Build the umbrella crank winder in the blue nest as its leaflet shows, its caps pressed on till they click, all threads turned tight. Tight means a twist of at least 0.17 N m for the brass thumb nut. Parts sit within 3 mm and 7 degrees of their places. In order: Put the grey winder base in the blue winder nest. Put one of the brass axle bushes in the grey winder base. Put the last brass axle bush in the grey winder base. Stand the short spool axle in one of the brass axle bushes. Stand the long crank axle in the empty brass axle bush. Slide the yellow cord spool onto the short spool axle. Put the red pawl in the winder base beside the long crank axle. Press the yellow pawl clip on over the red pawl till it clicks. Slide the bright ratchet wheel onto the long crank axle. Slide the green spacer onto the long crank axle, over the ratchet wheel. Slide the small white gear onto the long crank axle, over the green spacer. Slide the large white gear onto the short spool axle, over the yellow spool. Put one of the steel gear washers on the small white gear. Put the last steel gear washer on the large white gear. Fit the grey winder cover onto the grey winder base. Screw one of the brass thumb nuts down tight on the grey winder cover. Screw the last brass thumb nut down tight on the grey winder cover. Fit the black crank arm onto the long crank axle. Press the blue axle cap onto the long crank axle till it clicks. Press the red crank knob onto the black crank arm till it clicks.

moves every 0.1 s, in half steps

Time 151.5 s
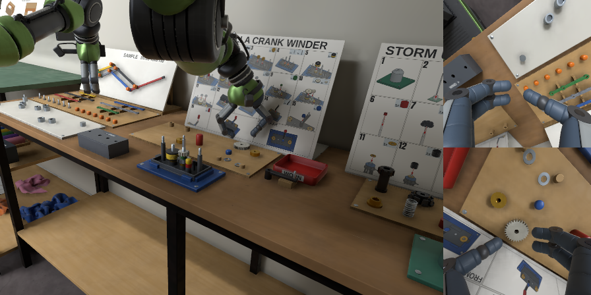C522 R516567440500600500401500488042t500470629i512529630m488529630e486498353 L409548468500600500471500596017t500518629i512483631m488483631e389511371

R498532496502500499500
R498530496
R499524498
R499514498
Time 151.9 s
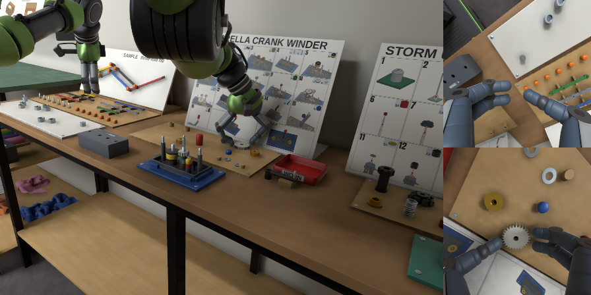C522 R516572440500600500401500488042t500470629i512529630m488529630e486497354 L409548468500600500471500596017t500518629i512483631m488483631e389511371

hold
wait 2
Rt500504500i500496500m500496500
Rt500505500i500495500m500495500
hold
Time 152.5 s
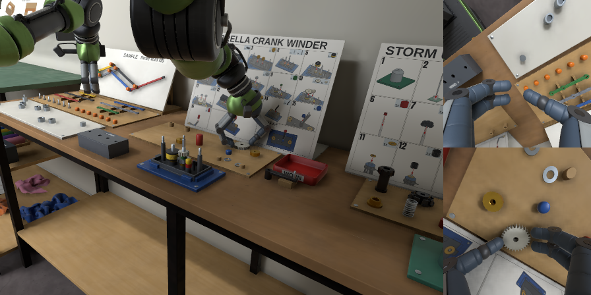C522 R515572440500600500401500488037t500472629i512527630m488526630e486497354 L409548468500600500471500596017t500518629i512483631m488483631e389511371

Rt500505500i500495500m500495500
Rt500505500i500495500m500495500
Rt500502500m500500501
R501500497i500499500m500499500
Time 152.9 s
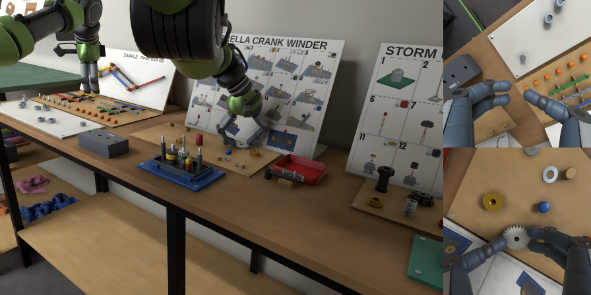C522 R515572440500600500401500488029t500477629i512522631m488523631e486497354 L409548468500600500471500596017t500518629i512483631m488483631e389511371

Rt500502499i500499499m500498499
R501500497
R501490497i500498499m500497499
R498478495500498500500
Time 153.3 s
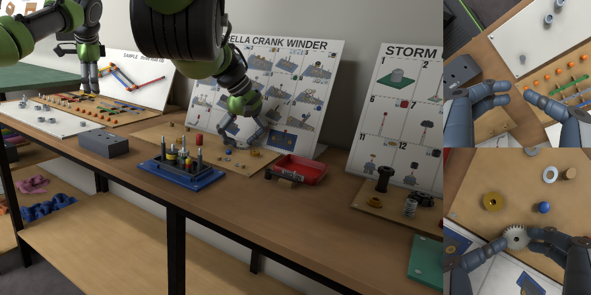C522 R516572440500600500401500488028t500477629i512522630m488523631e486497354 L409548468500600500471500596017t500518629i512483631m488483631e389511372

R479466483500494500500
R454464466500488500500t500503499
R429464448500482500500
R412466439500480500500
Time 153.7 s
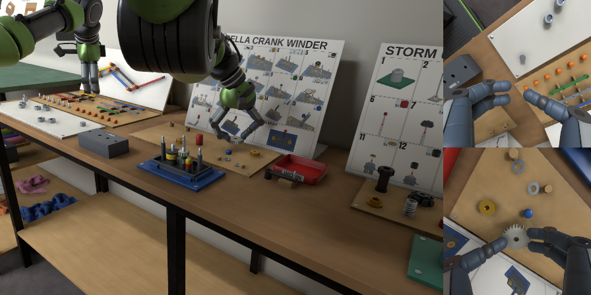C522 R509566435500600500402500482028t500477629i512522630m488523631e483502346 L409548469500600500471500596017t500518629i512483631m488483631e389511371

R405466433500478500500
R402468432498478501500
R401468430498476501500
R402468432498476501500
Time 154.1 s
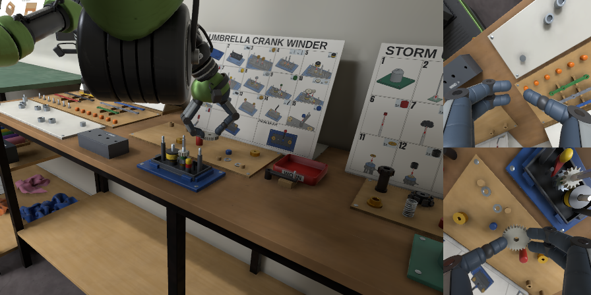C522 R492560424501600500405501469028t500477629i512522630m488523631e478507332 L409548468500600500471500596017t500518629i512483631m488483631e389511372

R405468433498478501500
R413470438501480502500
R432478451501484502500
R454484466498490501500
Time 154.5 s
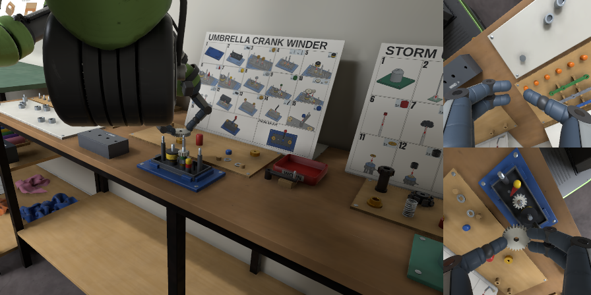C522 R477555413501600501409501458028t500477629i512522630m488523631e476510321 L409548468500600500471500596017t500518629i512483631m488483631e389511372

R474492481498494501500
hold
hold
R499498498
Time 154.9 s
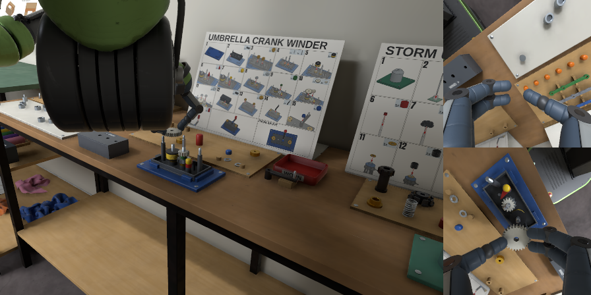C522 R474555411500600500411500455028t500477629i512522630m488523631e475510319 L409548469500600500471500596017t500518629i512483631m488483631e389511372

hold
R500498496
R504502485502500499500
R508506473503502497500
R506512469
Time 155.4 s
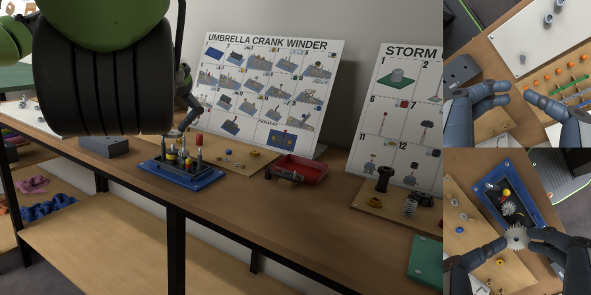C522 R474555409501600501410502456028t500477629i512522630m488523631e476510317 L409548469500600500471500596017t500518629i512483631m488483631e389511372

R506518473503500497500
R503518483
R503516492
R501514497
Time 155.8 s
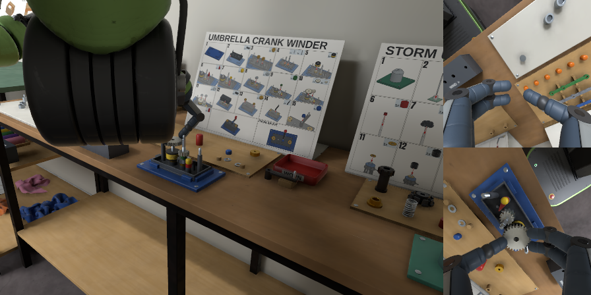C522 R475558406502600502410503456028t500477629i512522630m488523631e477511313 L409548468500600500471500596017t500518629i512483631m488483631e389511372

R499512498
R499508498
hold
hold
hold
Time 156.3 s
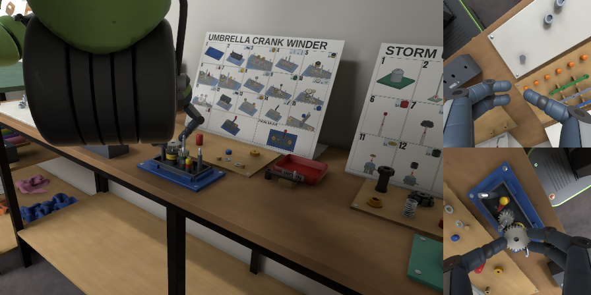C522 R475560406502600502410503456028t500477629i512522630m488523631e477511313 L409548468500600500471500596017t500518629i512483631m488483631e389511372

R501506497
R501512497
R501516497
R500514500
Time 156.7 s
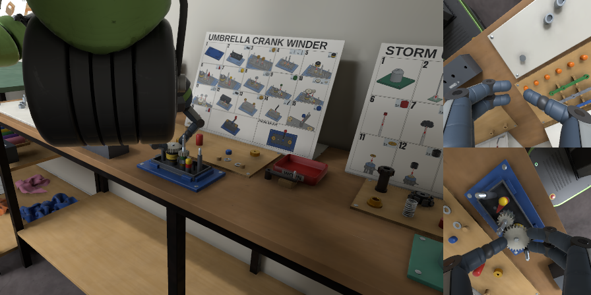C522 R475562406502600502410503456028t500477629i512522630m488523631e477511313 L409548468500600500471500596017t500518629i512483631m488483631e389511372

hold
hold
hold
hold
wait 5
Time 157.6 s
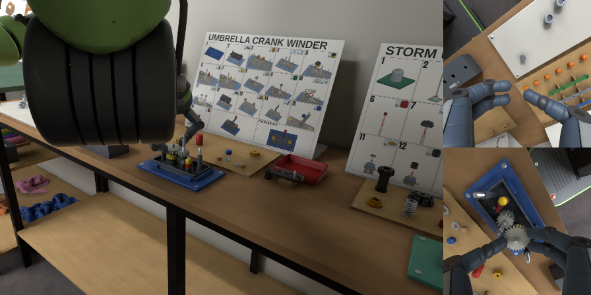C522 R475563406502600502410503456028t500477629i512522630m488523631e477511313 L409548468500600500471500596017t500518629i512483631m488483631e389511372

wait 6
Ri500499500m500498499
hold
hold
hold
Rt500502499i500499500
Rt500501500m500499500
Rt500499500i500501500m500501500
Rt500498500i500502500m500502500
Rt500496500i500504500m500504500
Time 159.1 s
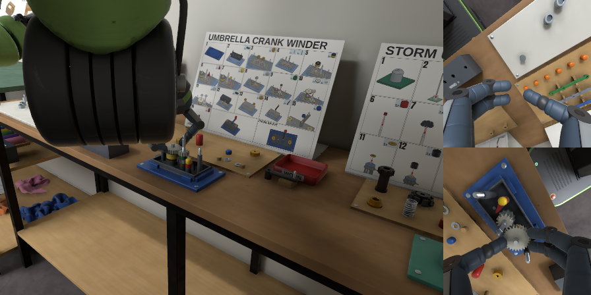C522 R475563406502600502410503456030t500476629i512523631m488524631e477511313 L409548468500600500471500596017t500518629i512483631m488483631e389511372

Rt500496500i500504500m500504500
hold
Rt500498500
Ri500501500
hold
Rt500499501
hold
R501496497
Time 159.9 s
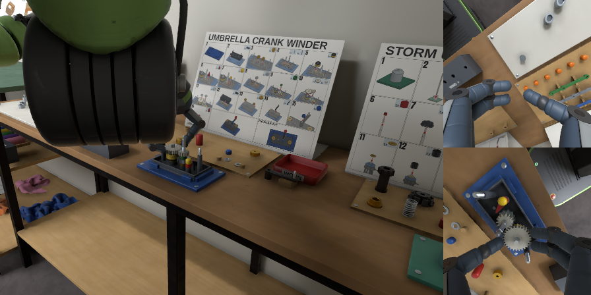C522 R475563406502600502410503456039t500472630i512527631m488527631e477511313 L409548468500600500471500596017t500518629i512483631m488483631e389511372

R501482497
R501466497500502500500
R505442498500504500500
R516428502500508500500
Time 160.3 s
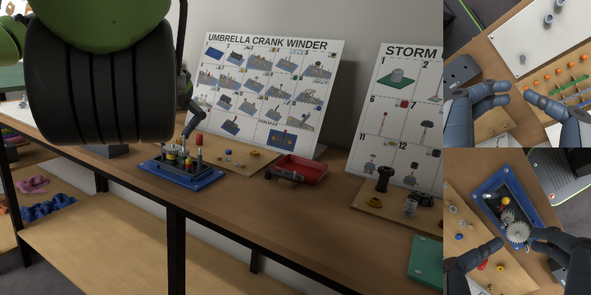C522 R476556406502600502410503457039t500472630i512527631m488527631e477511314 L409548468500600500471500596017t500518629i512483631m488483631e389511372

R553438505500510500500
R593462512499512503500
R622484514499512503500
R632496516498514501500
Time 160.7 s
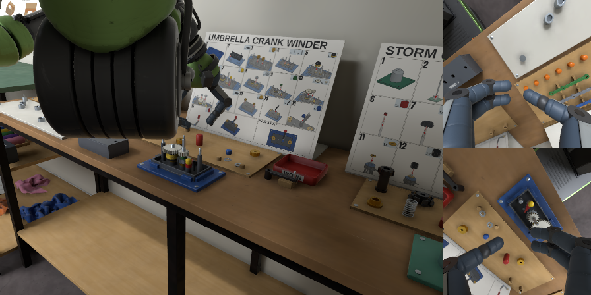C522 R491550409501600501407501463039t500472630i512527631m488527631e478510316 L409548468500600500471500596017t500518629i512483631m488483631e389511372

R630510517500514500500
R620526515500514500500
R590552511500514500500
R555574506500512500500
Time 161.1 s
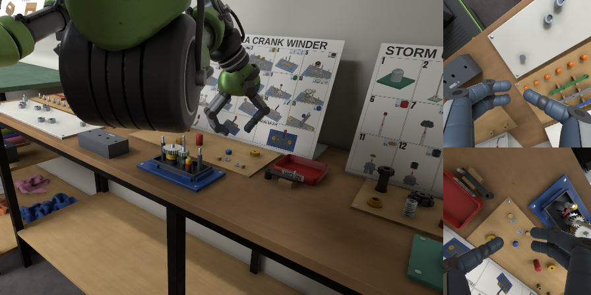C522 R510555411500600500404500471039t500472630i512527631m488527631e481510321 L409548468500600500471500596017t500518629i512483631m488483631e389511372

R524576500500508500500
R508562499500506500500
R501536497
hold
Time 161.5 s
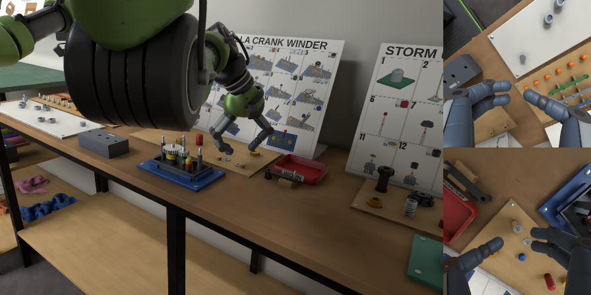C522 R512565412500600500403500475039t500472630i512527631m488527631e481510322 L409548468500600500471500596017t500518629i512483631m488483631e389511372

hold
hold
hold
R499502498500502500500t500505500i500495500m500495500
R499504498500504500500
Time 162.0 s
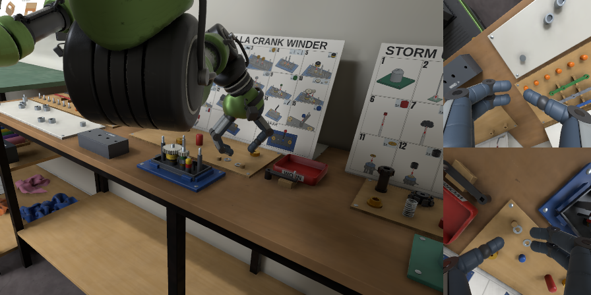C522 R512566411500600500403500475035t500474630i512525631m488526631e481510322 L409548468500600500471500596017t500518629i512483631m488483631e389511372

R499506498t500505500i500495500m500495500
R499506498500504500500t500501500i500499500m500499500
R499508498500504500500t500503498i500498499m500498499
R499508498500506500500t500503500i500497500m500497500
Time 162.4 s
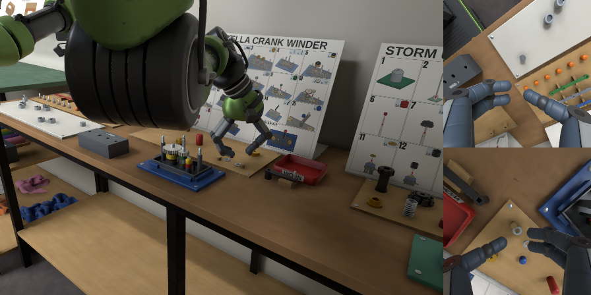C522 R512567411500600500403500478028t500477629i512522630m488522631e481510322 L409548468500600500471500596017t500518629i512483631m488483631e389511372

R499508498t500502499i500498499m500498499
R499506498500504500500t500502499m500498499
R499508498500504500500t500501500m500499500
R499510498500504500500t500502500i500498500m500498500
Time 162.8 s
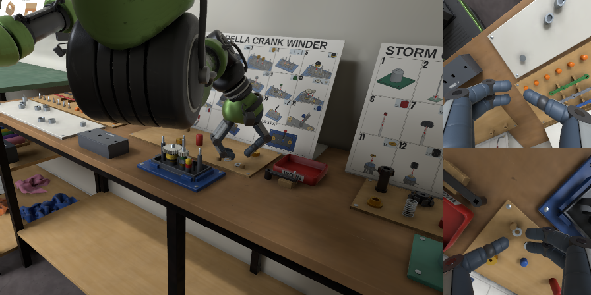C522 R512569412500600500402500480023t500480629i512520630m488520630e481509323 L409548468500600500471500596017t500518629i512483631m488483631e389511372

R499518498500504500500t500500501i500500501m500500501
R499524498t500502499i500498500m500498499
R501524497t500499501i500500501m500500501
R501518497
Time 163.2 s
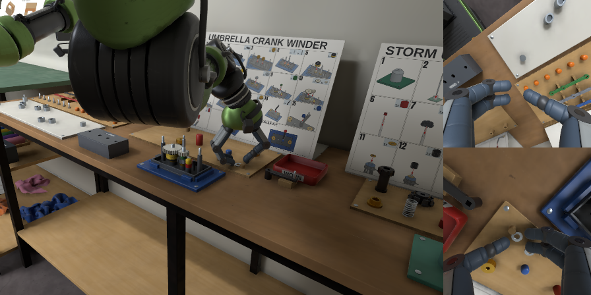C522 R512573412500600500402500482022t500480629i512519630m488519630e481509323 L409548468500600500471500596017t500518629i512483631m488483631e389511372

R501510497m500501501
hold
R498502496
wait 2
R498502496500500500500t500505501i500495500m500494500
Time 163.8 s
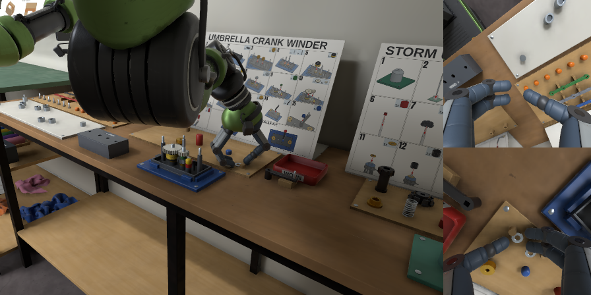C522 R512573412500600500402500482022t500480629i512519631m488520631e481509323 L409548468500600500471500596017t500518629i512483631m488483631e389511372

hold
Rt500505500i500495500
Rt500505500i500495500m500494500
Rt500505500i500495500m500494500
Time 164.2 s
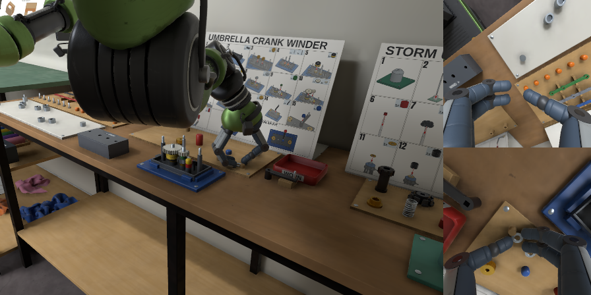C522 R512573412500600500402500482010t500486629i512513631m488513631e481509323 L409548468500600500471500596017t500518629i512483631m488483631e389511372

Rt500505500i500495499m500494499
Rt500505500i500495499m500494499
Rt500504501i500499500m500494500
Rt500501499i500498499m500499499
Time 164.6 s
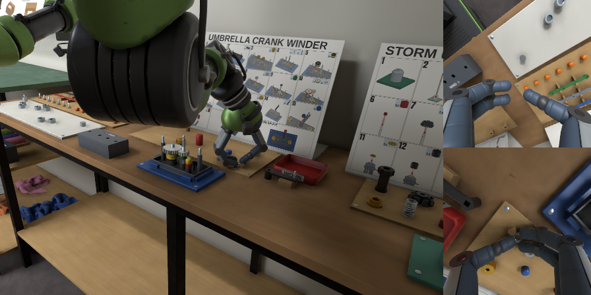C522 R512573412500600500402500482004t500489630i512512632m488508632e481509323 L409548468500600500471500596017t500518629i512483631m488483631e389511372

hold
R499496498
R501478497
R501452497500498500500
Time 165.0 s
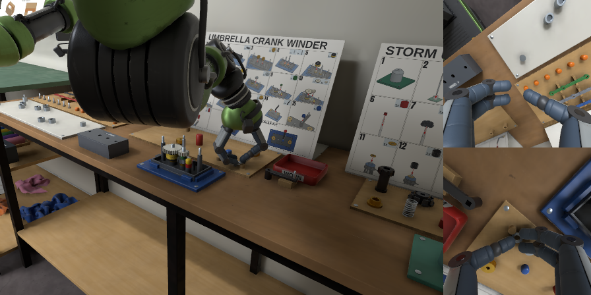C522 R512571411500600500402500482004t500489629i512512631m488508630e481509323 L409548469500600500471500596017t500518629i512483631m488483631e389511372

R498426496
R487412495500496500500
R465408491500496500500
R435424483500494500500
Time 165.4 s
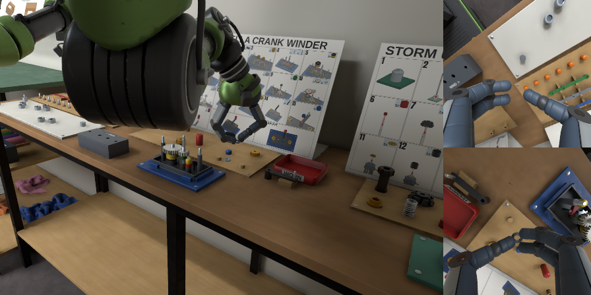C522 R509557411500600500402500480004t500489629i512512631m488508630e481510322 L409548468500600500471500596017t500518629i512483631m488483631e389511372

R404448475500494500500
R384470470500494500500
R377482469500494500500
R391488472
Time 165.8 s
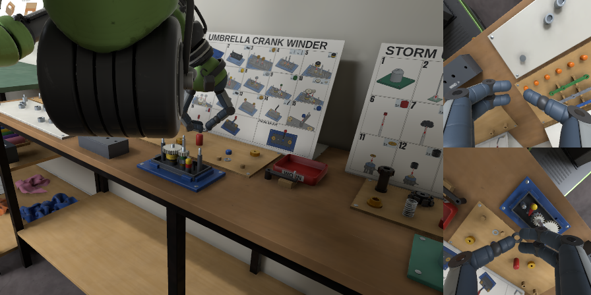C522 R489551406501600501403501476004t500489629i512512631m488508630e478510317 L409548468500600500471500596017t500518629i512483631m488483631e389511372

R418494477
R448496486499498503500
R474498492
hold
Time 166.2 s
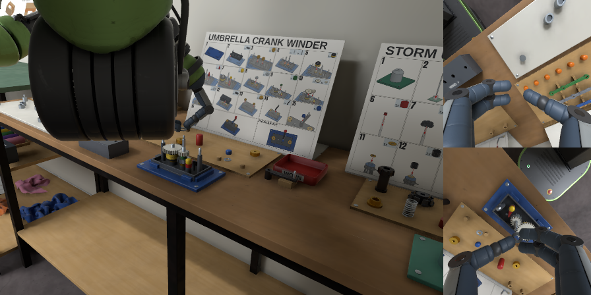C522 R480550404500600500403500475004t500489629i512512631m488508630e477511315 L409548468500600500471500596017t500518629i512483631m488483631e389511372

hold
hold
R506504493497500497500
R508508488493500494500
R508510488t500502499m500500501
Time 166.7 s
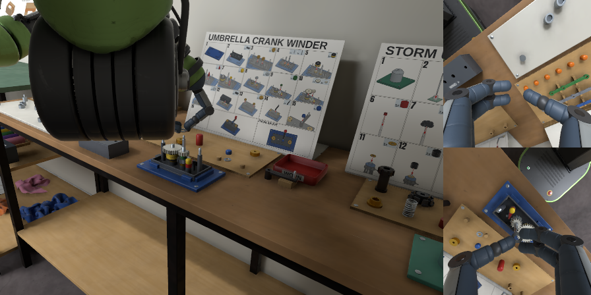C522 R481551403501600499403501475004t500489629i512512631m488508630e477511315 L409548468500600500471500596017t500518629i512483631m488483631e389511372

R503512492497500497500
R500514496
R501512497
R501508497
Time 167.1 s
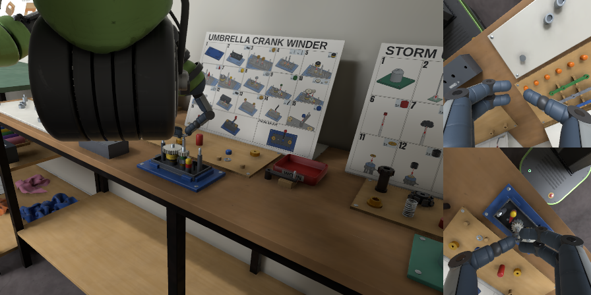C522 R481553402503600497403502475004t500489629i512512631m488509631e477511315 L409548468500600500471500596017t500518629i512483631m488483631e389511372

hold
hold
hold
R499510498
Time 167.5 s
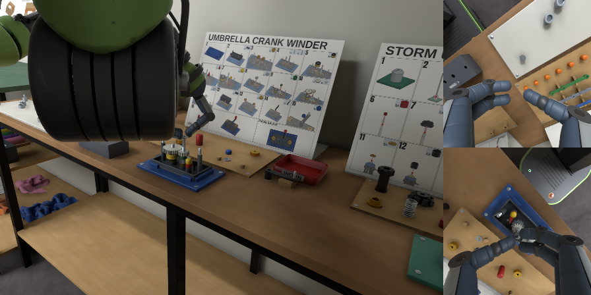C522 R482554402503600497403502475004t500489629i512512631m488509631e477511315 L409548468500600500471500596017t500518629i512483631m488483631e389511372

R499522498
R499532498
R501536497
R502530499
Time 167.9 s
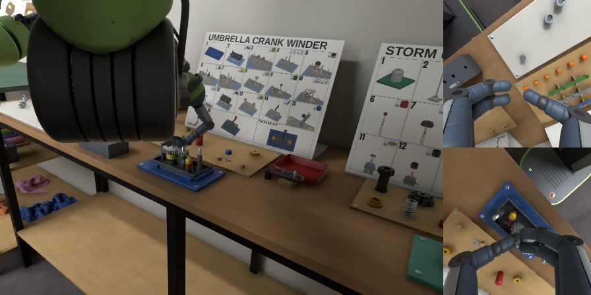C522 R482560402503600497403502475004t500489629i512512631m488509631e477511315 L409548468500600500471500596017t500518629i512483631m488483631e389511372

R501522497
hold
hold
hold
hold
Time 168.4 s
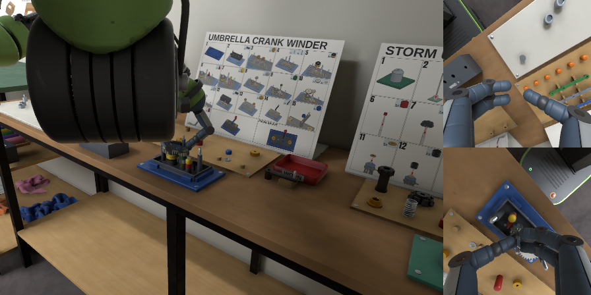C522 R482562402503600497403502475004t500489629i512512631m488509631e477511314 L409548468500600500471500596017t500518629i512483631m488483631e389511372

Rt500501499i500499499 Lt500501500i500499500m500499500
Rt500500501i500499500
Rt500498500i500502500m500502500
Rt500497500i500503500m500503500
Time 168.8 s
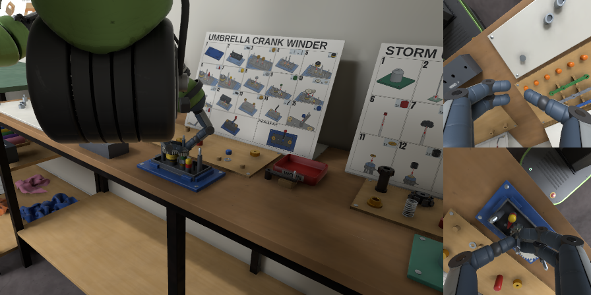C522 R482562402503600497403502475005t500488629i512512631m488509631e477511314 L409548468500600500471500596019t500519630i512483631m488483631e389511372

Rt500495500i500505500m500505500
Rt500495500m500507500
hold
Rm500504499
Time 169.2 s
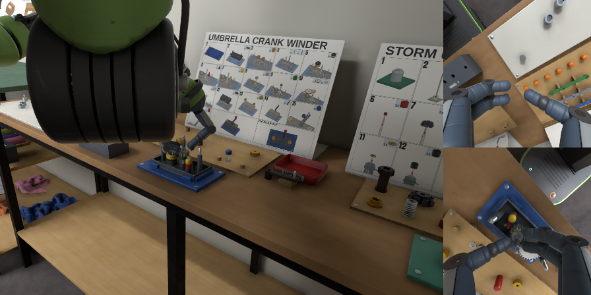C522 R482562402503600497403502475016t500483629i512517631m488515631e477511314 L409548468500600500471500596019t500519630i512482631m488483631e389511372

Ri500500499
hold
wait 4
L508500494500498500500
L524504485500496500500
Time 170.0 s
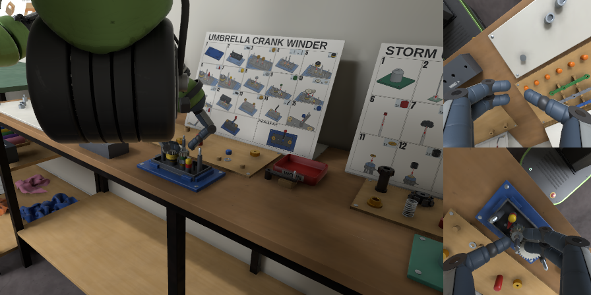C522 R482562402503600497403502475017t500483629i512516630m488517630e477511314 L410548468500600500470500595019t500519630i512482631m488483631e389511372

R499490498 L549508472500494500500
R499476498 L575512458500490500500
R499460498 L596516449502488499500
R501450497 L608518441502488499500
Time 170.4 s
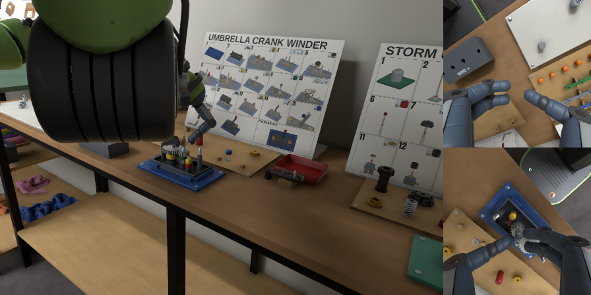C522 R481557402503600497403502475017t500483629i512516630m488517630e477511314 L423550461500600500464500593019t500519630i512482631m488483631e389511370

R508448494 L613520439500486500500
R519452489 L615520438500486500500
R545462478500498500500 L615520438500486500500
R576476464501496502500 L615520438499486498500
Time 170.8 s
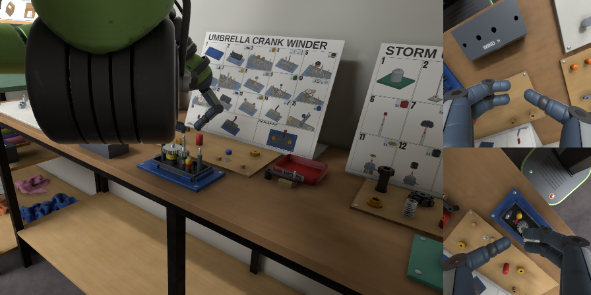C522 R486550400502600497403502474017t500483629i512516630m488517630e477511314 L443554451499600501457499590019t500519630i512482631m488483631e391511372

R600488454503494501500 L615518438499486498500
R613494448503494501500 L615518438499486498500
R616496446502494499500 L615518438499486498500
R616496446502494499500 L615520438499486498500
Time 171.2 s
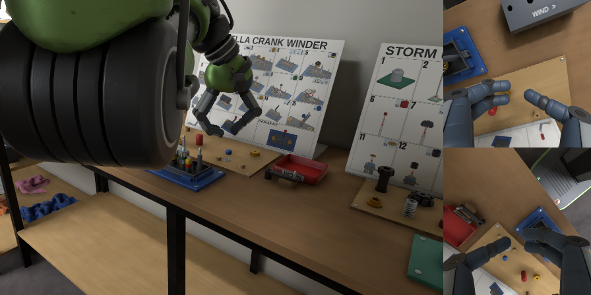C522 R506549391501600498404500471017t500483629i512516630m488517630e478511305 L464558440500600501449499586019t500519630i512482631m488483631e400510377

R615496445502494499500 L613520439497486499500
R614496445503494501500 L613520439498488501500
R613496448 L613520439500488500500
R609496450502496499500 L615520438499486498500
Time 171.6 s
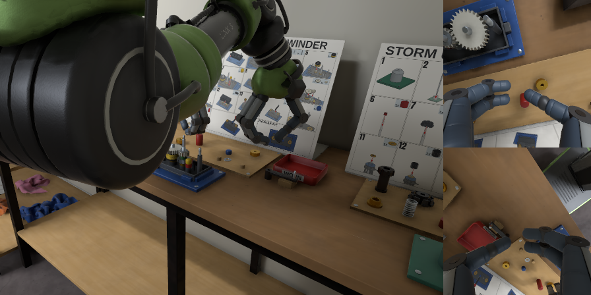C522 R526548382500600500405500468017t500483629i512516630m488517630e476511300 L484562430499600501442499582019t500519630i512482631m488483631e413507380

R592496457502496499500 L611518440499486498500
R569496467 L608518441499486498500
R541496480 L591514449499490498500
R519498489499498498500 L568510461499492498500
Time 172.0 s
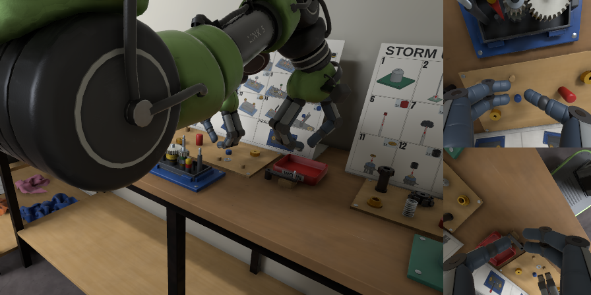C522 R538548377500600500406500466017t500483629i512516630m488517630e475511300 L502565420500600500436499577019t500519630i512482631m488483631e430500381

L542504477
R499498498 L518502487
hold
hold
hold
